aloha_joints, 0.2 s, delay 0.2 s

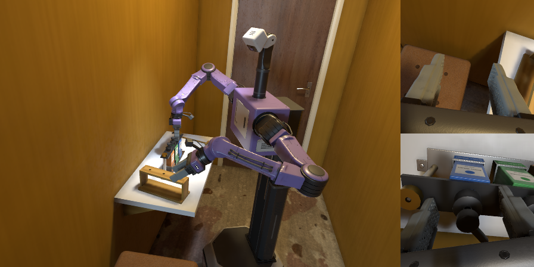R joints 132 60 34 121 78 76 -148, 427 -275 147, 0 1 -100, 8 100 1, 74. L joints 134 104 50 137 45 61 14, 493 327 279, 77 -16 -62, -21 -98 0, 56. Torso joints 811. Base. Camera 581 1222 879, -18 -89 -43, -98 17 5
[2.336, 1.818, 0.867, 2.393, 0.779, 1.064, 0.250, 0.59, 2.296, 1.040, 0.596, 2.105, 1.357, 1.327, -2.579, 0.79, 0.811, 0.000, 0.000, 0.000]

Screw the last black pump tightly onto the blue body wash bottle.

[2.336, 1.818, 0.867, 2.393, 0.779, 1.064, 0.250, 0.59, 2.305, 1.026, 0.583, 2.102, 1.368, 1.322, -2.811, 0.43, 0.811, 0.000, 0.000, 0.000]
